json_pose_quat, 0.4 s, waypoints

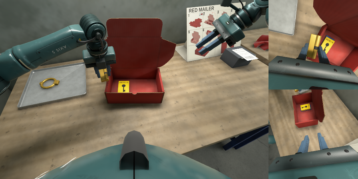R 567 -266 1003, 8 61 -78, 99 0 10, 30. L 527 132 904, 17 5 -98, 27 -96 0, 33. Base. Head 0 48. Camera 108 0 1266, 67 0 -74, 0 -100 0
{"right": {"position": [0.567, -0.266, 1.003], "rotation": [0.194, -0.656, -0.680, -0.264], "gripper": 0.030}, "left": {"position": [0.527, 0.132, 0.904], "rotation": [0.014, -0.987, -0.138, -0.087], "gripper": 0.033}, "base": [0.000, 0.000, 0.000], "head": [-0.001, 0.837]}

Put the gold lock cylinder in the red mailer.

{"right": {"position": [0.566, -0.266, 1.002]}, "left": {"position": [0.541, 0.054, 0.900], "rotation": [0.003, -0.996, -0.007, -0.091], "gripper": 0.028}, "head": [0.000, 0.836]}
